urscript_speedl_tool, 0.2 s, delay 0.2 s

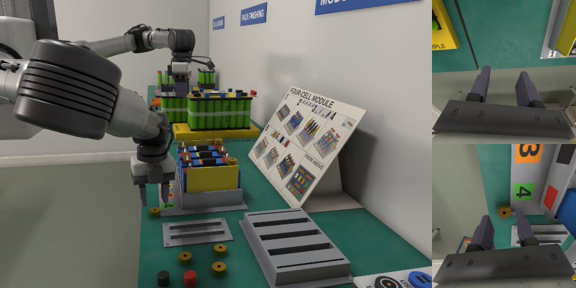R -143 363 671, 0 100 0, 94 0 35, 40. L -115 175 1097, 0 100 0, -6 0 -100, 46. Base. Camera 1164, 1 32 95, 100 -2 0

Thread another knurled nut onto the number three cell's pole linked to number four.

speedl(in_tool([0.000, 0.000, 0.057, 0.00, 0.00, -0.02]), a=5) # right
rq_move(147) # right
speedl(in_tool([0.000, 0.000, 0.000, 0.00, 0.00, 0.00]), a=5) # left
rq_move(130) # left
set_base([0.000, 0.000, 0.00])
